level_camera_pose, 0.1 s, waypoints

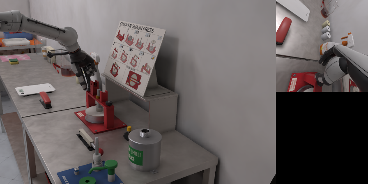R -266 479 1479, 32 93 -16, 2 16 99, 42, tips 24 35 177, 34 98 178, 9 98 178, -14 57 94, -30 55 85. Base. Camera 615, 1 33 95, 100 -2 0
R434620620532593484502516599042t500500500i500500500m500500500r500500500l500500500 B500500500

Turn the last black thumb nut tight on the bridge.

R437618611519598494506505600042t498501500m500500499r500500499
